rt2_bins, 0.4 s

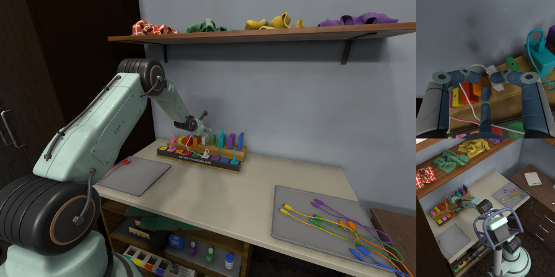R 795 60 160, 88 4 -48, -39 -52 -76, 20, tips 0 -18 133, 15 9 133, -16 9 133. Base. Camera -144 -360 551, 85 35 -40, 38 -93 0

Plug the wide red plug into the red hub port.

0 112 132 140 120 133 135 213 128 127 128 129 129 128 128 129 128 128 128 128
